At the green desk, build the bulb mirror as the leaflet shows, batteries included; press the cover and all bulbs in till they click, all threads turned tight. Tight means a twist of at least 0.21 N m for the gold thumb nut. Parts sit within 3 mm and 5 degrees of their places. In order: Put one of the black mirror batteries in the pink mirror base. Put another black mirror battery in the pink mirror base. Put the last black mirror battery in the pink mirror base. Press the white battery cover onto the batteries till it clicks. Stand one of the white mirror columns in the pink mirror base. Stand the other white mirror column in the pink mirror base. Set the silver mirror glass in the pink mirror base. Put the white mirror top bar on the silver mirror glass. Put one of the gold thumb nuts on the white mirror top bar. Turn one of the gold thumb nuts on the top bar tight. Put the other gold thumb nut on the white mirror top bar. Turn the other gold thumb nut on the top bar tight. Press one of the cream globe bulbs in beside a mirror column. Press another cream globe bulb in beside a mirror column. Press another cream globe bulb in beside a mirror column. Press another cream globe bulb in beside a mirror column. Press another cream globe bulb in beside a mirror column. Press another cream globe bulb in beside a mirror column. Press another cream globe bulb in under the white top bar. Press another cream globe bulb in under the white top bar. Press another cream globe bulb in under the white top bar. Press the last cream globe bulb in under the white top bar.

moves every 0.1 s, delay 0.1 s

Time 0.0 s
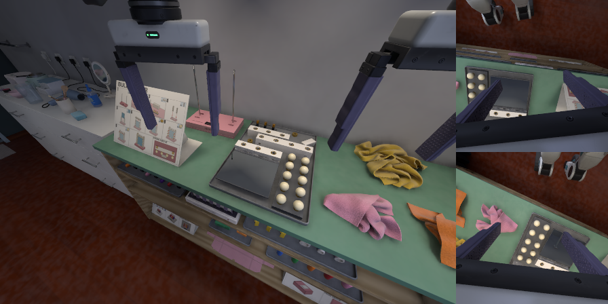C542 R563545301500600500401500515128e613491246 L476547320500600500401500515128e410493288 E510542

hold
R500497500 L500497500
R500490500e500491500 L500490500e500491500
R500482500e500482500 L500482500e500482500
R500477500e500478500 L500477500e500478500
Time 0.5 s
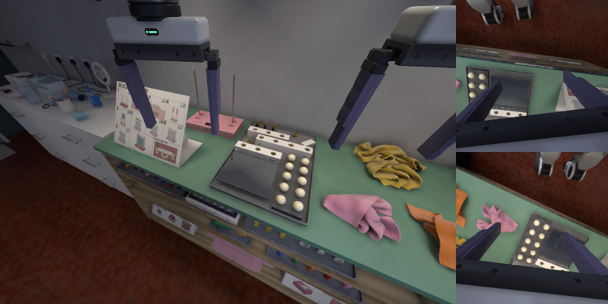C542 R563544301500600500401500515128e613490246 L477546320500600500401500515128e410493288 E510542

R500478500e500479500 L500478500e500479500
R500482500e500480500 L500482500e500480500
R500490500e501486500 L500490500e499486500
hold
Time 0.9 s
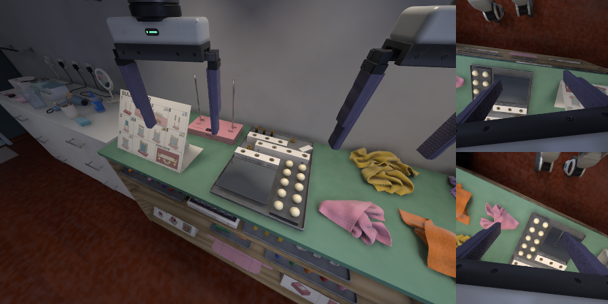C541 R563545301500600500401500515128e613491246 L476547320500600500401500515128e410493288 E510542

hold
hold
hold
hold
B500500502
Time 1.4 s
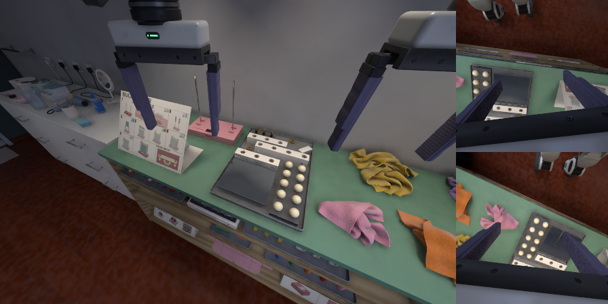C542 R563545301500600500401500515128e613491246 L476547320500600500401500515128e410493288 E510542

B500500508
B500500516
B500500524
R499500500 L499500500 B500500532
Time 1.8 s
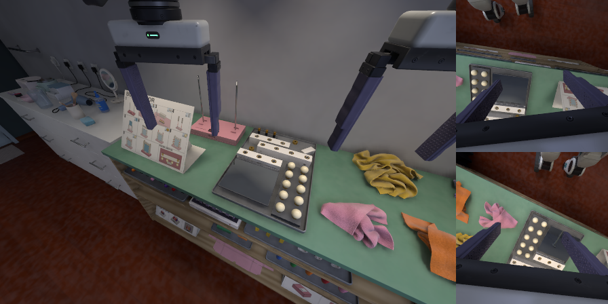C542 R563545301500600500401500515128e612491247 L476547320500600500401500515128e409493287 E510542

B500500539
L499500500 B500500546
B500500553
R499500501 B500500559
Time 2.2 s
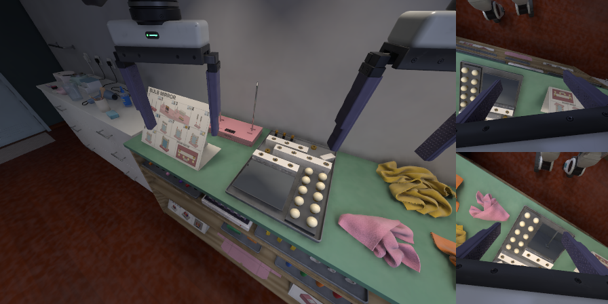C542 R563545301500600500401500515128e613491246 L476547320500600500401500515128e410493288 E510542

B500500564
L499500500 B500500569
B500500573
B500500576
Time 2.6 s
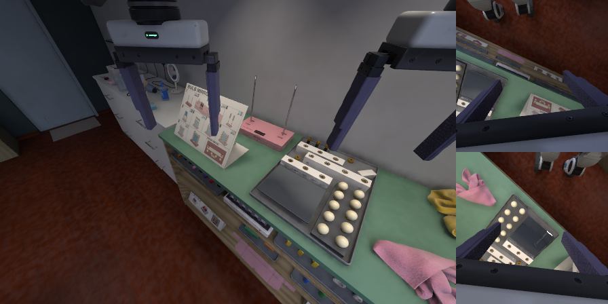C542 R563545302500600500401500515128e612491246 L476547320500600500401500515128e409493287 E510542

B500500579
B500500581
B500500582
B500500583
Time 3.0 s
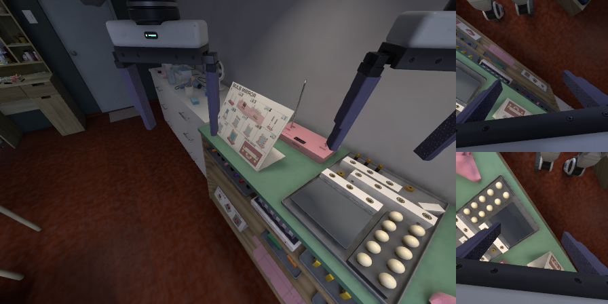C542 R563545301500600500401500515128e611490250 L476547320500600500401500515128e407493285 E510542

B500500583
B500500581
B500500579
B500500577
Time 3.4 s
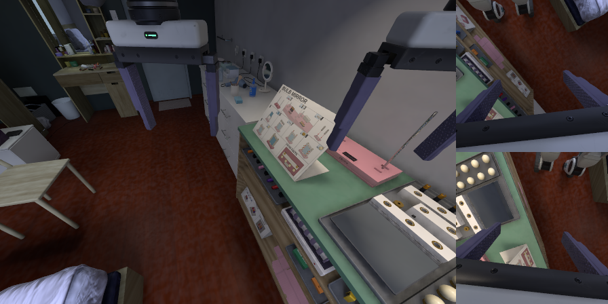C542 R563545301500600500401500515128e613490247 L476547320500600500401500515128e409493287 E510542

B500500573
B500500569
B500500564
B500500558
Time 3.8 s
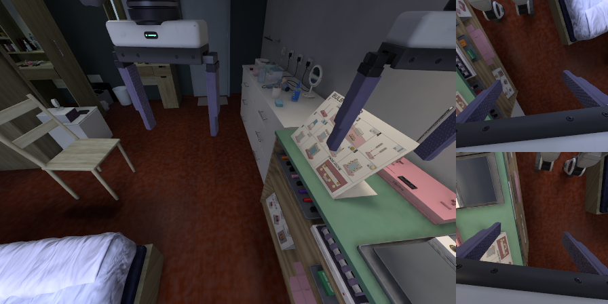C542 R563545301500600500401500515128e612490249 L476547320500600500401500515128e408493285 E510542

B500500552
B500500546
L501500500 B500500539
R501500499 B500500532
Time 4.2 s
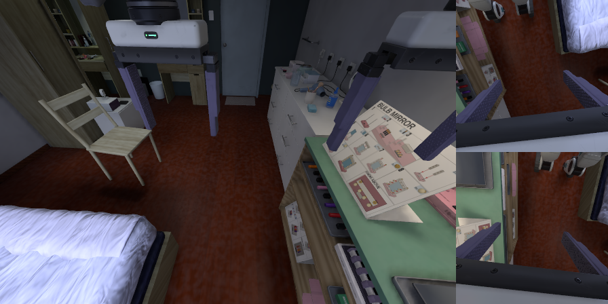C542 R563545301500600500401500515128e613490247 L476547320500600500401500515128e410493288 E510542

B500500524
B500500516
L501500500 B500500508
B505500502
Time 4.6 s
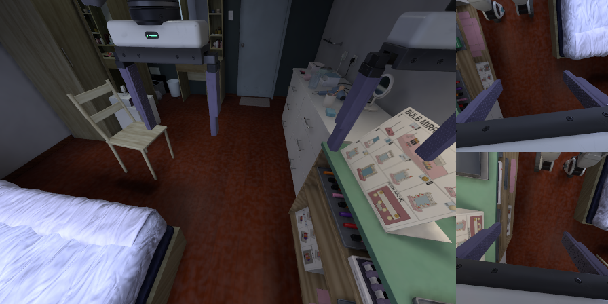C542 R563545301500600500401500515128e613491246 L476547320500600500401500515128e410493288 E510542

R501500500 B516500500
B531500500
B545500501
B554500501
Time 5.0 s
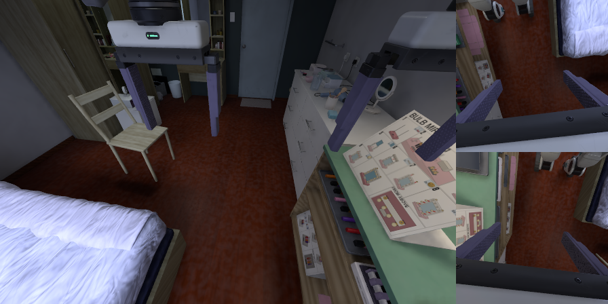C541 R563545301500600501401500515128e613491247 L476547320500600500401500515128e410493288 E510542

B557500501
B554500500
B547500500
B535500500
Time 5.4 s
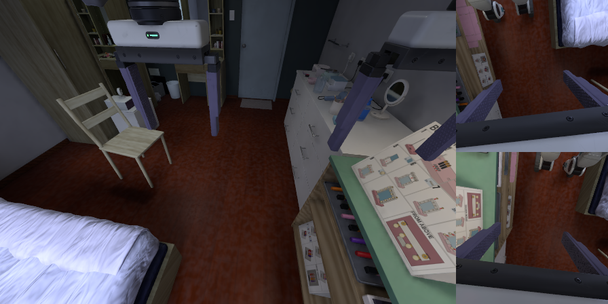C542 R563545301500600500401500515128e613491248 L476547320500600500401500515128e410493290 E510542

B521500500
B507500499
B502500494
B504500485
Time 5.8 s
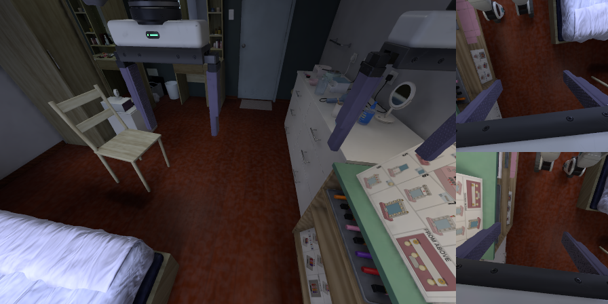C541 R563545301500600500401500515128e613491247 L476547320500600500401500515128e410493288 E510542

B509500475
B513500466
R501500500 L501500501 B517499458
B520499450
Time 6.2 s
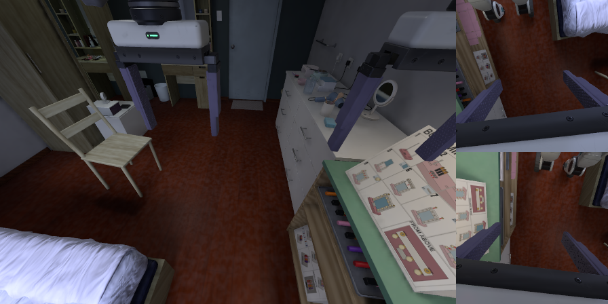C542 R563545301500600500401500515128e614491245 L476547320500600500401500515128e412493290 E510542

L502500500 B522499443
R501501501 B525499437
B527498432
B528498427
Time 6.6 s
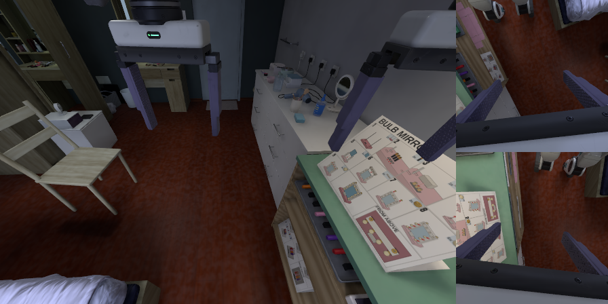C542 R564545301500600500401500515128e613491246 L477547320500600500401500515128e411493288 E510542

B529498423
B530498420
B531498419
B531498419
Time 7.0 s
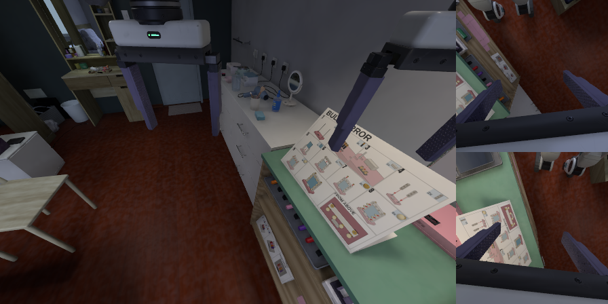C542 R564545301500600500401500515128e615491244 L477547320500600500401500515128e413493292 E510542

R501500499 L501500500 B531497419
B531497421
B530498424
B528498427
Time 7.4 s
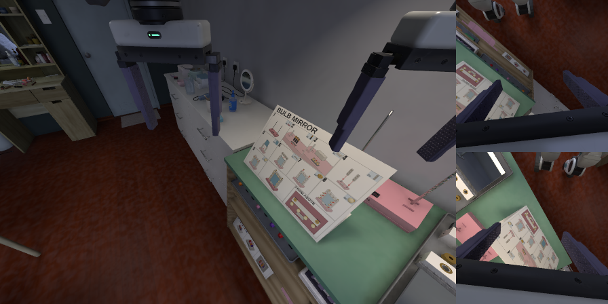C542 R564545301500600500401500515128e614491244 L477547320500600500401500515128e413493292 E510542

B526498432
B523499438
R500500500 B521499444
B519499451
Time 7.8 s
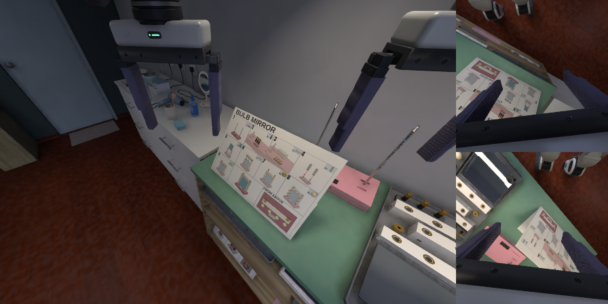C542 R564545301500600500401500515128e614491244 L477547320500600500401500515128e412493291 E510542

L499500500 B516500459
R499500500 L499500500 B512500467
B509500476
R499499500 B506500485
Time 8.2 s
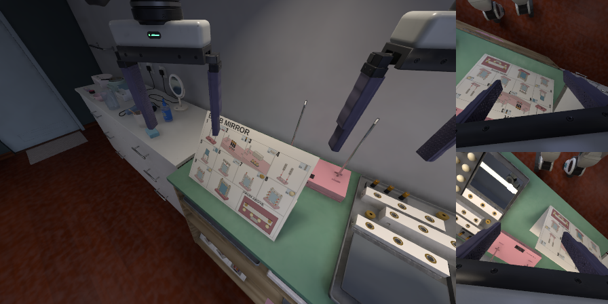C542 R563545301500600500401500515128e613491246 L477547320500600500401500515128e410493288 E510542

L499500499
R499500500
hold
hold
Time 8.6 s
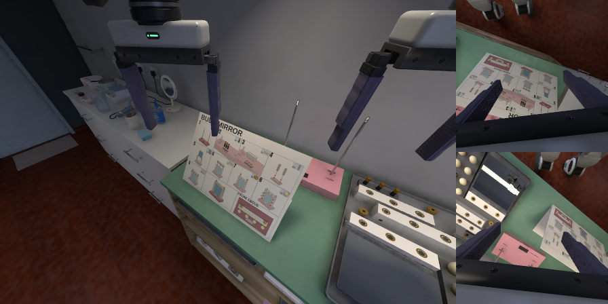C542 R563545301500600500401500515128e613491246 L476547320500600500401500515128e410493288 E510542

hold
E498500
E482497
E453491
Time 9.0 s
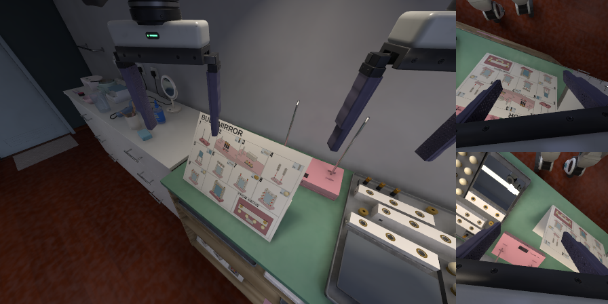C541 R562545302500600500401500514128e613491248 L475547319500600500401500513128e409493286 E509541

E419485
E390480
E375477
E377477
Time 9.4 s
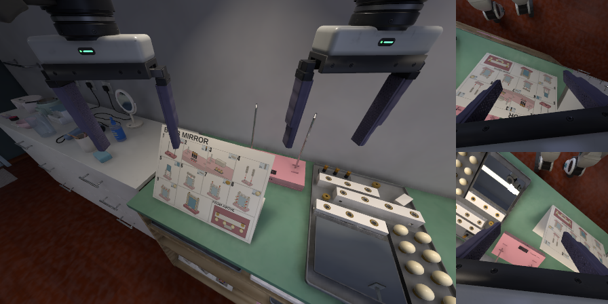C537 R528546320500600500404500473128e596492290 L441549301500600500404500473128e394494244 E485537

E396481
E429487
hold
hold
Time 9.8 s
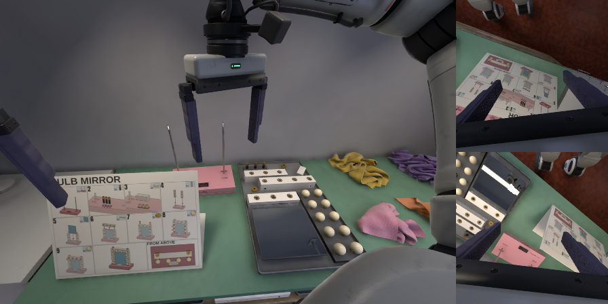C533 R495548323500600500419500441128e569494318 L420550275500600500419500441128e395496205 E465533

hold
hold
hold
hold
R501501501501500500460
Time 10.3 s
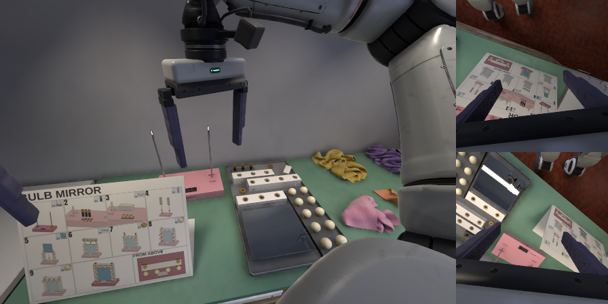C533 R492548322500600500421500439128e566494321 L419550272500600500421500438128e396496202 E463533

R505507507504502501460
R509514515508504503460
R513524527511504504500
R514532537513501506460
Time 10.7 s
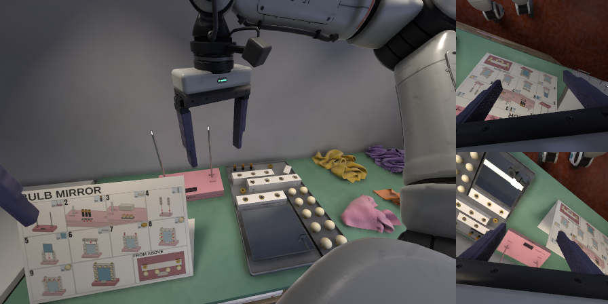C533 R496556331495599513418504443088e572497322 L419550272500600500421500438128e396496202 E463533

R511536542512498507460e530525505
R508536543510496507460e527527505
R505536542509494507460e525530505
R503537541508493508478e523531504
